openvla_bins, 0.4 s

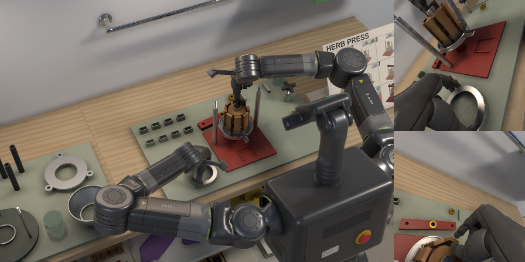R 130 -115 1807, 1 72 70, -3 -70 72, 3, tips 15 33 124, 16 57 127, 6 44 65, -10 42 58, -22 41 52. L 16 132 1773, 1 66 75, -26 73 -64, 93, tips 15 8 124, 24 -100 125, 6 -99 125, -10 -40 66, -21 -39 59. Base. Camera 1434, -1 -67 -74

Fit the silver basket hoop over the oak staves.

138 100 97 129 111 110 26 128 128 128 128 127 128 128 127 131 128 127 133 129 126 132 128 128 128 128 128 128 194 129 92 125 126 146 128 128 146 126 128 128 124 128 127 124 128 128 128
